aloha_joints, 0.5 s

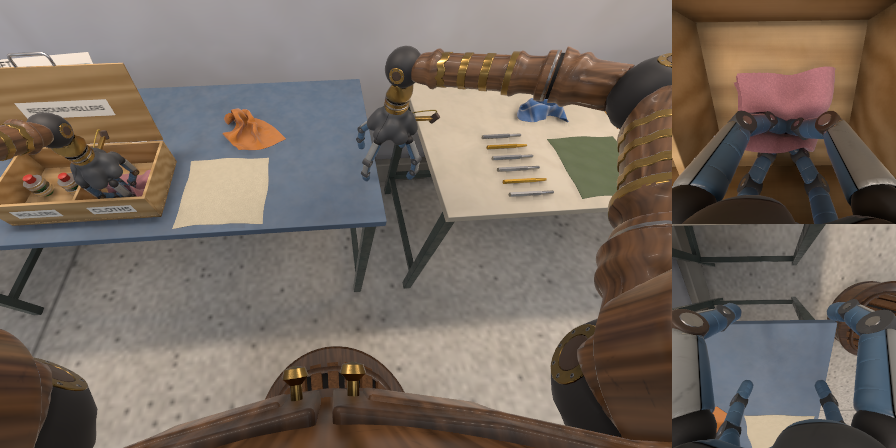R joints 40 89 -104 95 88 -76 -80, 717 -195 140, 0 0 -100, -70 71 0, 160, tips 0 -90 179, 90 0 179, 0 90 179, -90 0 179. L joints 61 89 -122 68 -78 53 -42, 733 635 33, 13 0 -99, 70 -71 9, 7, tips 0 14 174, 11 5 172, -2 -13 173, -13 -3 174. Torso joints 364. Base. Camera 106 -3 793, 51 -4 -86, -7 -100 0
[1.066, 1.557, -2.130, 1.179, -1.360, 0.921, -0.729, 0.04, 0.000, 0.014, 0.174, 0.011, 0.005, 0.172, -0.002, -0.013, 0.173, -0.013, -0.003, 0.174, 0.702, 1.557, -1.814, 1.653, 1.534, -1.328, -1.391, 0.82, 0.000, -0.090, 0.179, 0.090, 0.000, 0.179, 0.000, 0.090, 0.179, -0.090, 0.000, 0.179, 0.364, 0.000, 0.000, 0.000]

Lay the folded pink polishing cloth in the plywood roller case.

[1.069, 1.567, -2.128, 1.188, -1.356, 0.931, -0.726, 0.16, 0.000, 0.029, 0.179, 0.029, 0.000, 0.179, 0.000, -0.028, 0.179, -0.028, 0.000, 0.179, 0.703, 1.557, -1.814, 1.654, 1.534, -1.328, -1.391, 0.82, 0.000, -0.089, 0.178, 0.090, 0.000, 0.179, 0.000, 0.090, 0.179, -0.090, 0.000, 0.178, 0.364, 0.000, 0.000, 0.000]
